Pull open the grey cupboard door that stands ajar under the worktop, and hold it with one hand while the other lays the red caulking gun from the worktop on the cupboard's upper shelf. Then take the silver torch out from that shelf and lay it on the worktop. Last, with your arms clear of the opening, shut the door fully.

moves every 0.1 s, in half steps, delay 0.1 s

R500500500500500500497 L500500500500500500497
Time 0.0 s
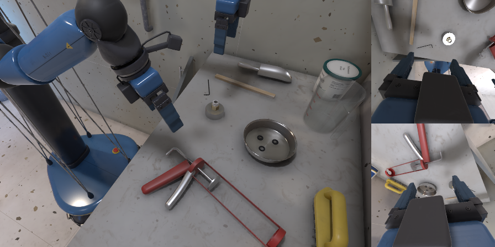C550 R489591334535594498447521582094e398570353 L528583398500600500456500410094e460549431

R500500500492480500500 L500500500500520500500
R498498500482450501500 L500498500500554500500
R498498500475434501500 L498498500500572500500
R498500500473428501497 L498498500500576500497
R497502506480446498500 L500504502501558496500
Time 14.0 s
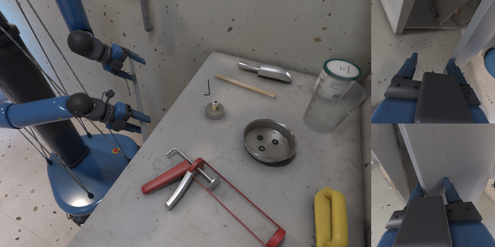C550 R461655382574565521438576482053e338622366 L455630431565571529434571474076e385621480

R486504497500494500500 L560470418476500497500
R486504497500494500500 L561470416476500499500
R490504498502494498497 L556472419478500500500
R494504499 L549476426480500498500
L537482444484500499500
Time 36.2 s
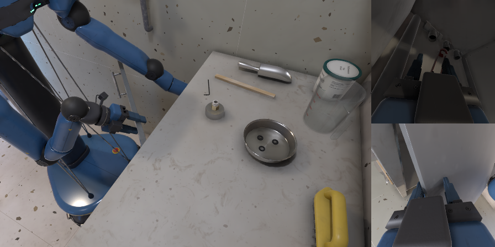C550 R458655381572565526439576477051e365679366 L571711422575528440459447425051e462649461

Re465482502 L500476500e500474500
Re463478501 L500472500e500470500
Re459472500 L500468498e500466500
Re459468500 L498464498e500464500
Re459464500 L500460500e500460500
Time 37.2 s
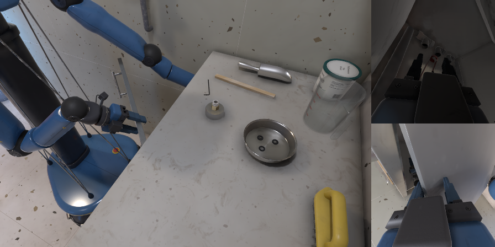C550 R458655381572564526440577478051e348660367 L571690422575528440459447425051e461629461

Re471462501 L500464500e506456501
Re476466499 L500466498e502464500
Re480472500 L500472498e500472500
R498508498e484476501 L500478498e500476500
Re488482500 L500482500e500482500
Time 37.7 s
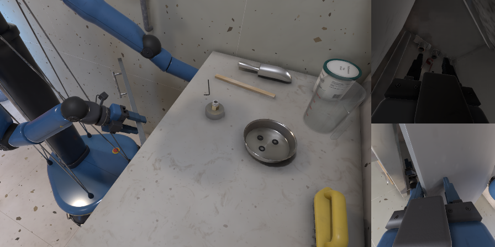C550 R458655381572564526440577478051e343651367 L571682422575528440460447425051e461619460

L500488500e500488500
L500494500e500494500
Le502498500
hold
hold
L498512489503500505500
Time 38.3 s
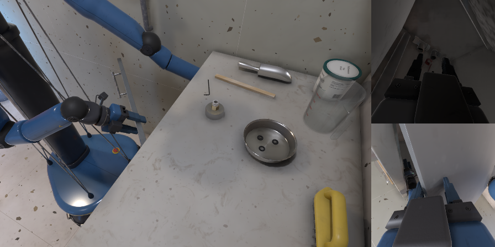C550 R458655381572564526440577478051e342649367 L570680422575528440459447425051e461618461

L490526480506502509500
L481540470510500514500e491510482
L477548463511498518500e476526477
L473548458513498519500
L473544460513498519500
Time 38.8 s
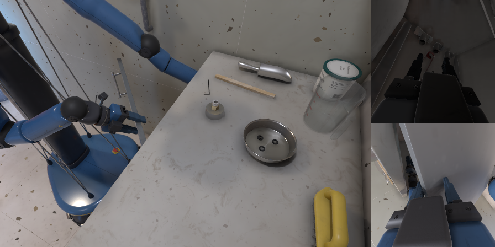C550 R458655381572564526440577478051e342649367 L566688416571539442465448422051e460619457

L473542462513498517500
L473538462513498515500
L471536462512496514500
L470536464512496514500
L472534466512496514500
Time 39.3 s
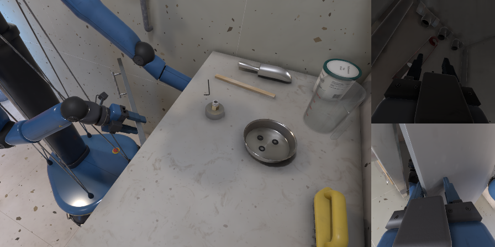C550 R458655381572564526440577478051e342649367 L558700405565557449475454415051e455623450

L472530466512496512500
L470530466512496512500
L468530467512496512500
L467528469512496510500
L467528469512496510500
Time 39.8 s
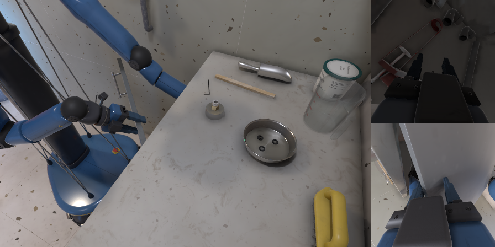C550 R458655381572564526440577478051e342649367 L549709395559570460484462409051e452623441

L465528469510494510500
L463526469510494510500
L459528472512494510500
L459524472512494510500
L456522473512494510500e503478462
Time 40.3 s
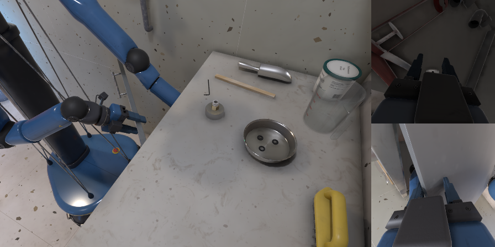C550 R458655381572564526440577478051e342649367 L538717387553580471492471405051e452620432

L456520475513494509500e490492468
L463514481511494506500e486500477
L474510489507496505500e496494481
L489504494e502492488
Le501498496
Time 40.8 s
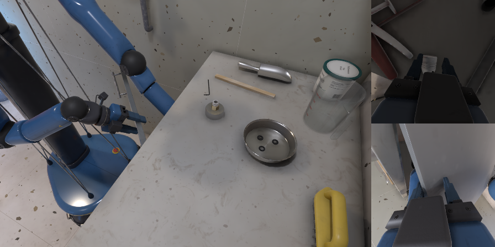C550 R458655381572564526440577478051e342649367 L529720382549585481498479402051e450618426

hold
hold
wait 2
L493504503503500505500
L484510507504502511500
L475514503503504517500e497506506
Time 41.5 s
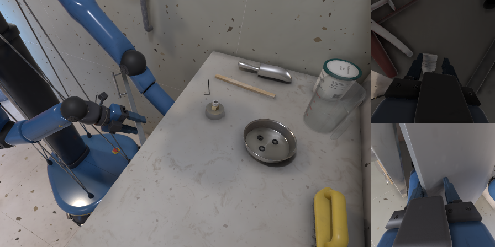C550 R457655381572564526440577477051e342649367 L528721382548586482498480402051e450617425

L466518498501504518500e497506504
L458522494499504516500e496502497
L458522494499504514500e487512502
L458522496501502515500e485516503
L458520496501502515500e494504497
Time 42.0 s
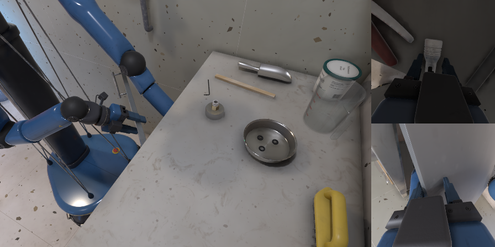C550 R457655381572564526440577477051e342649367 L517727382532593481498481402051e448620426

L458520496502502513500e494504497
L460518496502502513500e490510500
L468514498500502510500
L480508498500502508500e498500498
L490506500e505494497
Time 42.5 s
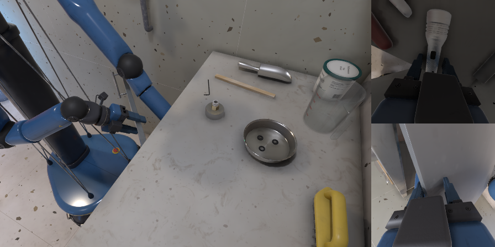C550 R457655381572564526440577477051e342649367 L508731381522596482498482402051e446622426

Le502498498
hold
L498504502500500500460
L498504502500500500460
L498504502498500500460
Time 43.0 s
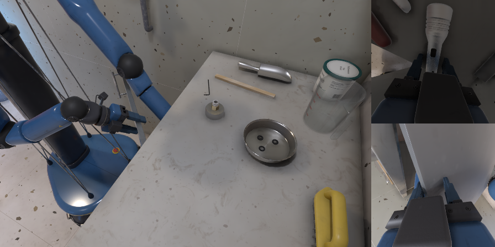C550 R457655381572564526440577477051e342650367 L507731381521596482498482402050e447621425

hold
L500502498500500500465
R500506500 L500500498
L502500498
L508498501498500498500
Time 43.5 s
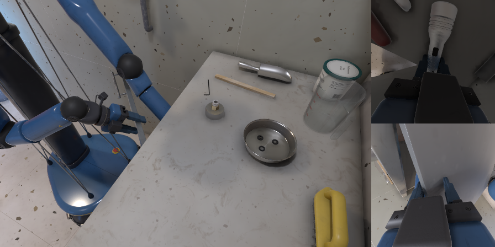C550 R457655381572564526440576477051e342650367 L506732381520596482498482402028e446621425

L520492502499498494500e501500504
L536486503500496488500e506494501
R500506498 L546480503499496484500e508490500
L553474502497498481500e510490500
L553472500498498479500
